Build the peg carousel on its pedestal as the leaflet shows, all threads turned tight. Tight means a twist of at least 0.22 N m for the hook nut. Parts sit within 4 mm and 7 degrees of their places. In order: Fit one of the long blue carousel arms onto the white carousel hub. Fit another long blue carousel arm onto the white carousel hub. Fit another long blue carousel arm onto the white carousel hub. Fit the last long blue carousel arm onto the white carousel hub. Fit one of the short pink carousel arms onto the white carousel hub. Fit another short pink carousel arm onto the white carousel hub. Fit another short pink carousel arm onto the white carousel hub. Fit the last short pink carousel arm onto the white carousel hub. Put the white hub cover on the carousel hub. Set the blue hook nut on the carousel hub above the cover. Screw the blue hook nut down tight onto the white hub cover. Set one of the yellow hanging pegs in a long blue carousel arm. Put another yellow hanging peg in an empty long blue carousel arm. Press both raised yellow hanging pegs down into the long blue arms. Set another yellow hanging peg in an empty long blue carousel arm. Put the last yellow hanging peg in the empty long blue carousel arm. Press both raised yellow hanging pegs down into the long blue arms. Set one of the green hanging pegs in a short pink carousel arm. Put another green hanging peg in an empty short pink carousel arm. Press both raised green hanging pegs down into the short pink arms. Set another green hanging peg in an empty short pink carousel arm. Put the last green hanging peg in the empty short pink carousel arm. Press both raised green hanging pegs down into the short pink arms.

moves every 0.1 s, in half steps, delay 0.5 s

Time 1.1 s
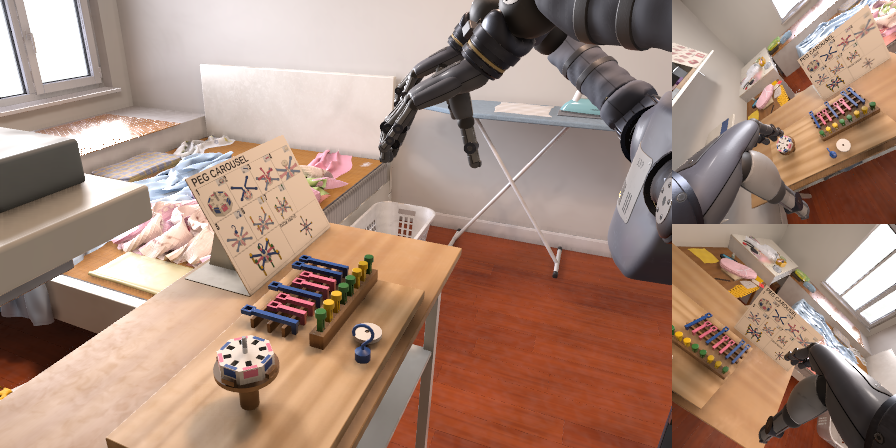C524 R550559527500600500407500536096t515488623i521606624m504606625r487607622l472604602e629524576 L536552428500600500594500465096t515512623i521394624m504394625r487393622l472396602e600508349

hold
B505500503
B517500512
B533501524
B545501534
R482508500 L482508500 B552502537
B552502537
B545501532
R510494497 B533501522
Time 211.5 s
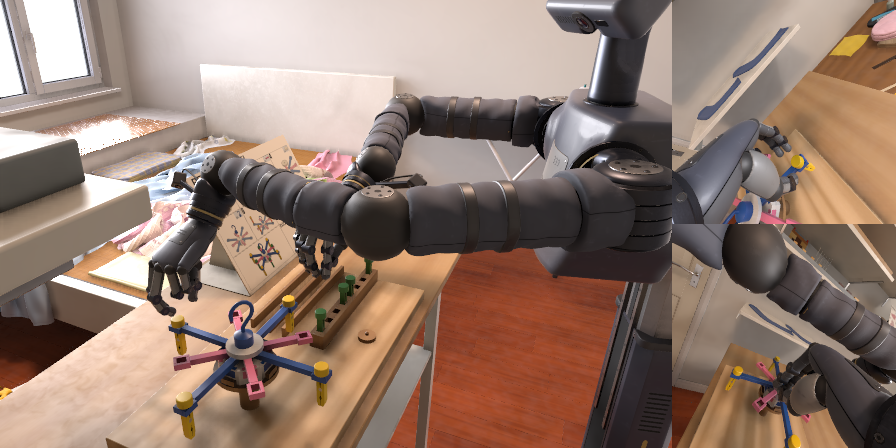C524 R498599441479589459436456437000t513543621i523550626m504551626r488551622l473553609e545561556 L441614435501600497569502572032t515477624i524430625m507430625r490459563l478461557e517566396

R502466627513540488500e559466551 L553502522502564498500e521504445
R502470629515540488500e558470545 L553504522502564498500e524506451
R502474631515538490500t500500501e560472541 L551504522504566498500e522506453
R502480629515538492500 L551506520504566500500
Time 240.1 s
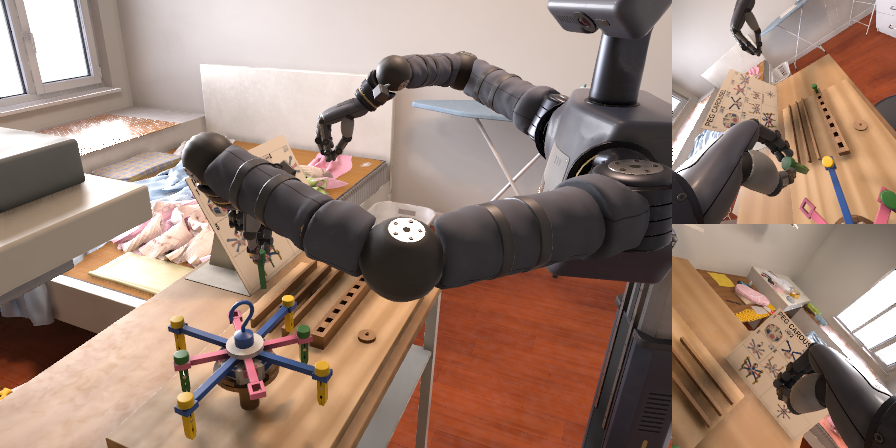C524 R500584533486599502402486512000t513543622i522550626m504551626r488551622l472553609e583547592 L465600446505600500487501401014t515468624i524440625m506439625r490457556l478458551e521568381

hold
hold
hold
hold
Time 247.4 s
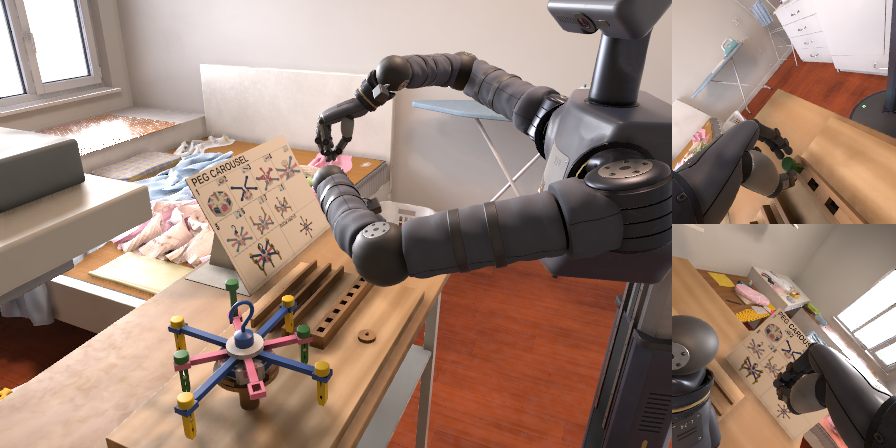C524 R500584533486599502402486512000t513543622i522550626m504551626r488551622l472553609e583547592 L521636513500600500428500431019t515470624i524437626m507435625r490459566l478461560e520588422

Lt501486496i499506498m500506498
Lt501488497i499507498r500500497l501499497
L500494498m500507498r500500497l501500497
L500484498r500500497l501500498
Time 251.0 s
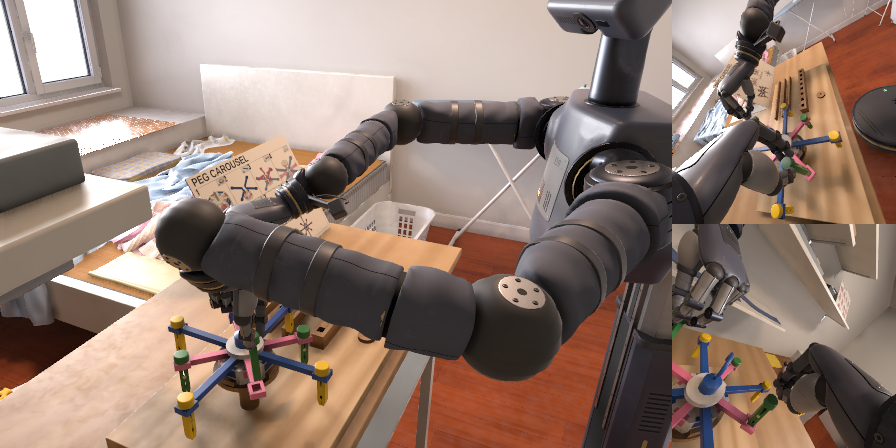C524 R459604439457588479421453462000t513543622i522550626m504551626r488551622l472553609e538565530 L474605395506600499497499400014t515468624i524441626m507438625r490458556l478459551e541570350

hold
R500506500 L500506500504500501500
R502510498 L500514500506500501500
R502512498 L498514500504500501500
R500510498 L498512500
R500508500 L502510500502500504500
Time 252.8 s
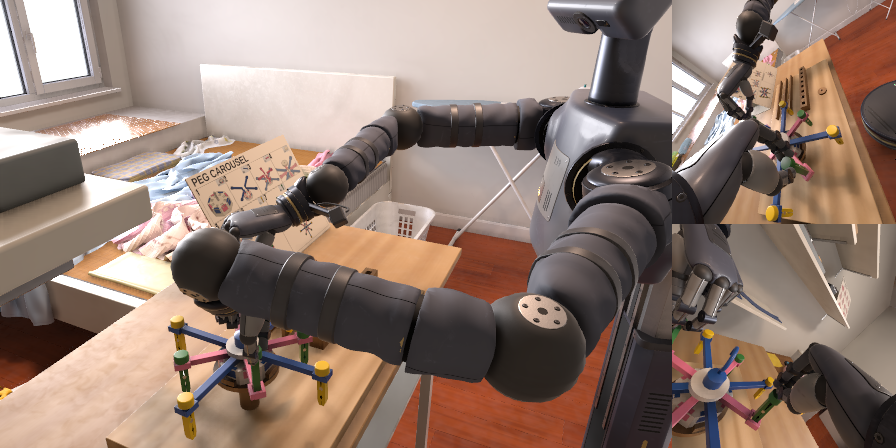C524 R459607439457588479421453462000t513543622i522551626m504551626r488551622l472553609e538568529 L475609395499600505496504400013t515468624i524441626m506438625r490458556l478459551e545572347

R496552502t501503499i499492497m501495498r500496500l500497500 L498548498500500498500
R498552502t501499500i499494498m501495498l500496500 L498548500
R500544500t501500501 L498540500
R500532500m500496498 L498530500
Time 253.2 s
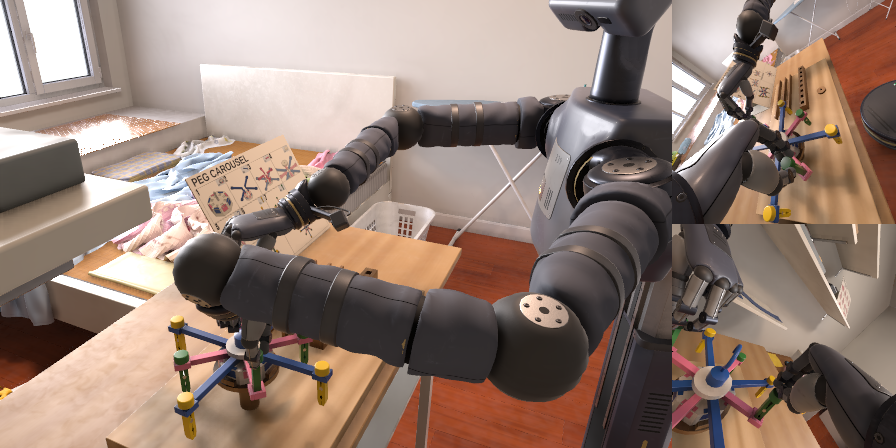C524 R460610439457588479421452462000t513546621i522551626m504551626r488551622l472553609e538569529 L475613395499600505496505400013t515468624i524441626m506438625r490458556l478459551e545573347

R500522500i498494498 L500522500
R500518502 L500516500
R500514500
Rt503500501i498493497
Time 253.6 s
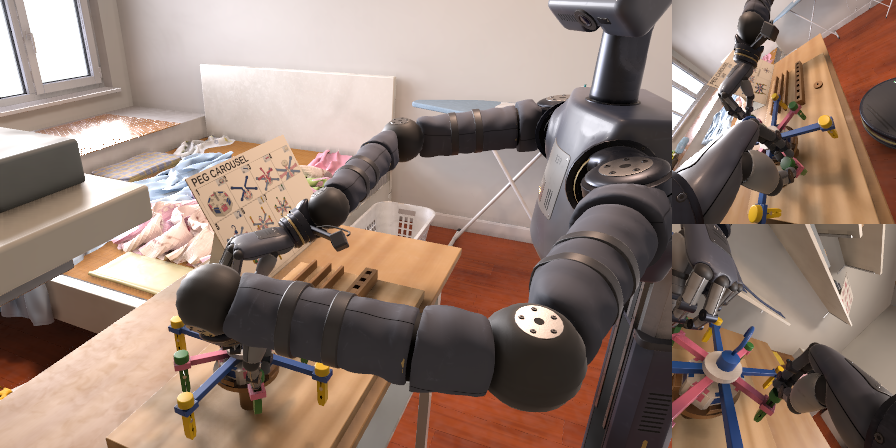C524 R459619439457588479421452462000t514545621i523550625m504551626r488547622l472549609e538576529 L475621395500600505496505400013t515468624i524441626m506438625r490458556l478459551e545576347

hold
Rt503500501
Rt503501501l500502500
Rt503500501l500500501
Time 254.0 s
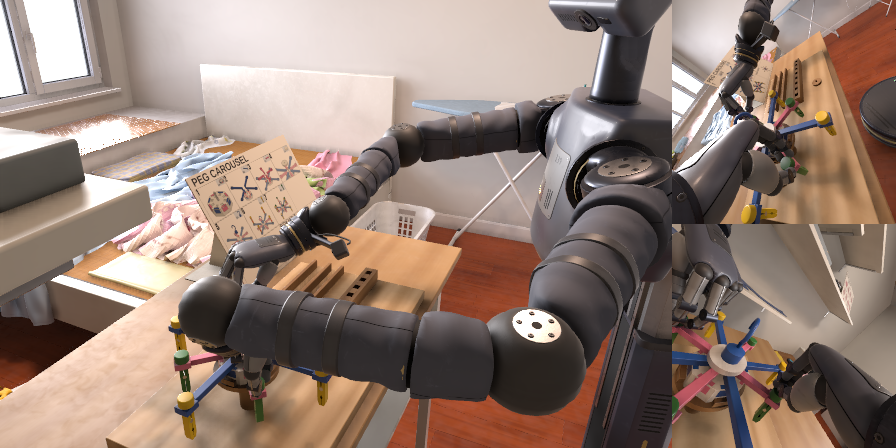C524 R459621440457588479421452462000t513547621i522550626m504552626r488547622l472549609e539578528 L475623395499600505496505400013t515468624i524441625m506438625r490458556l478459551e545576347

R498510498t503499501 Lt500491498i499505498m500504498
R498506498t503494502i499498500m500500499r499505501l499504501 L498504498t500497499i500502499m500501499
R498502498t502484503i500510501m500510501r500511500l499514501 L498500498t500501500i500499500m500499500
R498502498t502478503i501516500m500513500r499520500l499519500e498490500 Lt500502500i500498500m500498500
R500500498t502476503i500515501r500515500l501517499 L498498500t500503500i500497500m500497500
R502490498t502476502i499510499m500509498r501509499l501509499 L500484500t500504500i500496500m500496500e500488498
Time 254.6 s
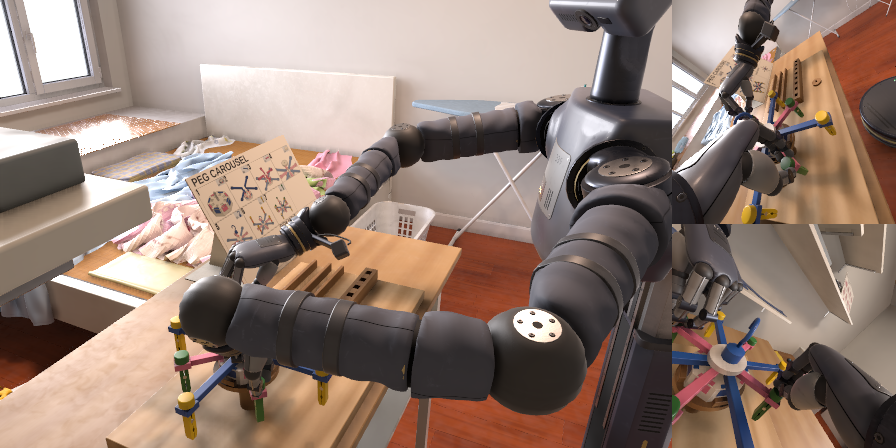C524 R459621440457588479421452462000t513548622i522551626m504552626r488547622l472550610e539578528 L475623395499600505496505400013t515468624i524441625m506438625r490458556l478459551e545576347

R502474500t502476502m500505499r501505500l501504499 L500466500t500512500i500486500m500487500r500500503l500500503
R502450500t501482501 L500446500t500511500i499486500m500485500r500501504l500501503
R504428501t500498501 L502430500m500492501r500500505l501502506
R513412508t499506500e498438518 L511412489r500501504l500501504
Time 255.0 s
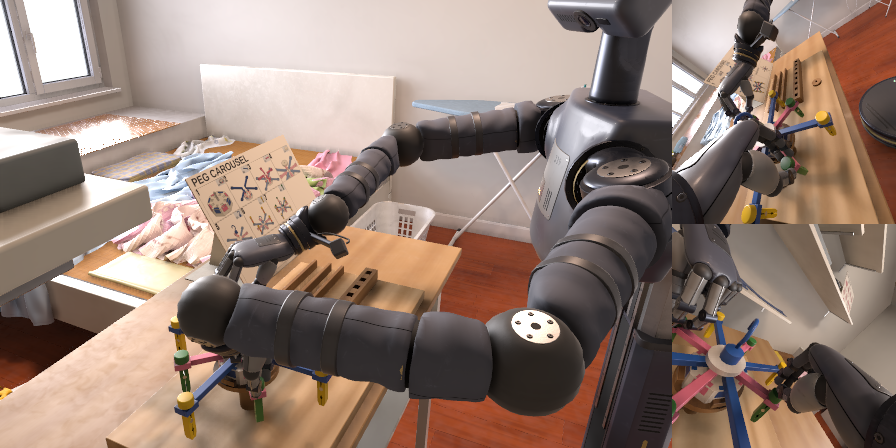C524 R459620440457588479421452462006t514541622i522562626m504563627r487562622l471565610e538576529 L475623395500600504496504400017t515470624i524439625m506436625r490458556l478459551e545577347

R526402515t499509500e504432530 L519404477r499500503e503484494
R545406521e509438541 L532408464t500501500l500500502e522468479
R556418529e514446549 L540420451r500500502
R556438529e516458546 L540438451
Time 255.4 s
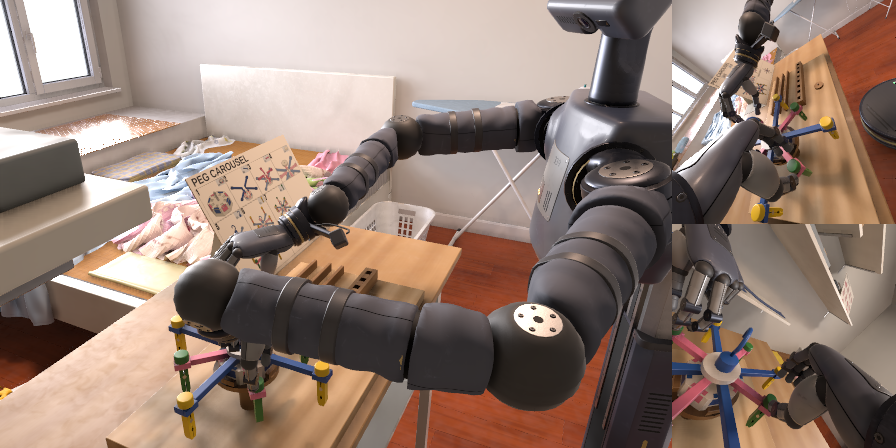C524 R459612439457588479421453462038t516515624i521569625m504569625r488569622l472571609e538569530 L475614395500600505496505400042t515481624i524425625m506422625r490458559l478459554e545573347

R550458526 L535458457l501500501
R533478518 L522476469r500501501
R518490512 L512488482
R509496505 L505496491r500501501l500501501
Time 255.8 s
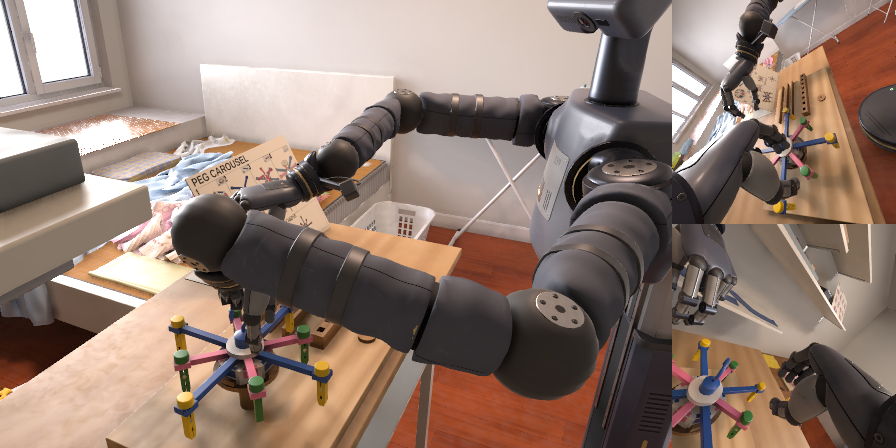C524 R466592443457588479421452462030t515524624i521569625m504569625r488570622l472572609e540556539 L480594388500600504496504400045t515483624i523423625m506423626r490458563l478460558e549566343

L502500498
Lr500500501
hold
hold
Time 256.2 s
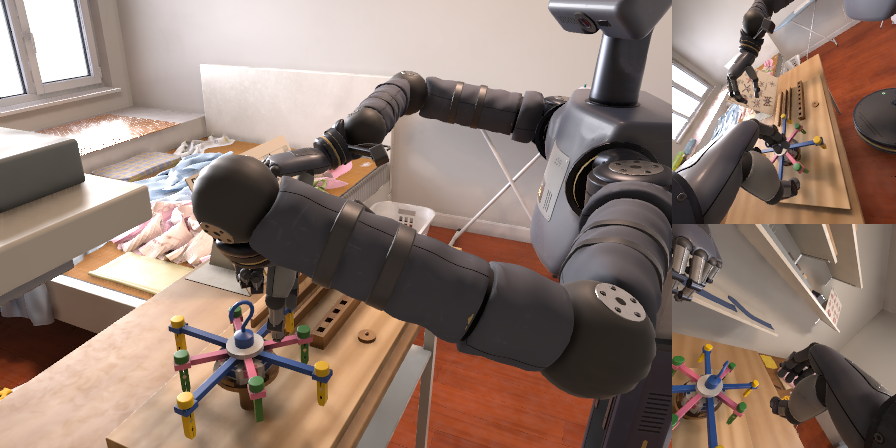C524 R476584448457588479421452462030t515524624i521569625m504569625r488570622l472572609e542552545 L487586380500600505496505400045t515483624i523423625m506423626r490459565l479460559e554565339

hold
R500500502
hold
hold
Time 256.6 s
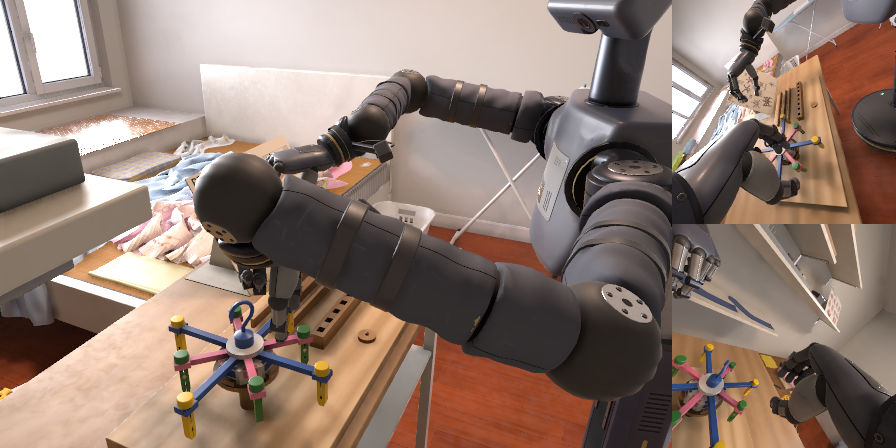C524 R476584449457588479421453462030t515524624i521569625m504569625r488570622l472572609e542552545 L487586380500600505496505400045t515483624i523423625m506423626r490460566l478461560e554565339

hold
hold
hold
hold
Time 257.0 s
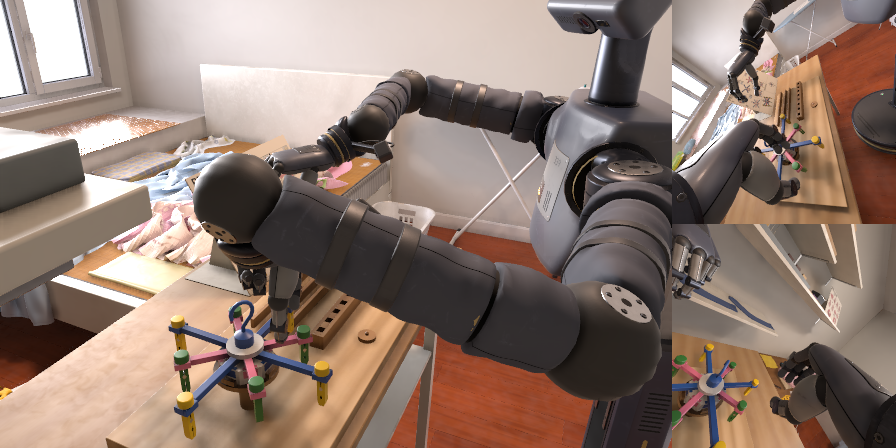C524 R476584449457588479421453462030t515524624i521569625m504569625r488570622l472572609e542552546 L487586380500600504496504400045t515483624i523423625m506423626r490460566l478461560e554565339

hold
hold
hold
hold
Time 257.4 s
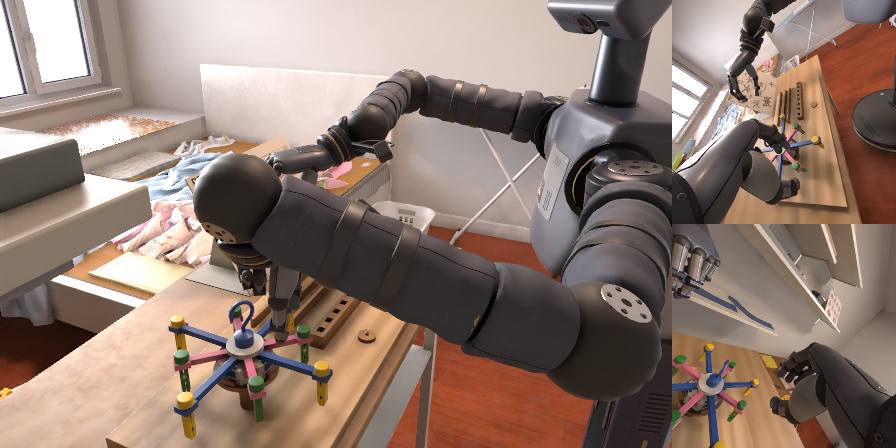C524 R476584449457588479421453462030t515524624i521569625m504569625r488570622l472572609e542552546 L487586380500600504496504400045t515483624i523423625m506423626r490460566l478461560e554565339

done
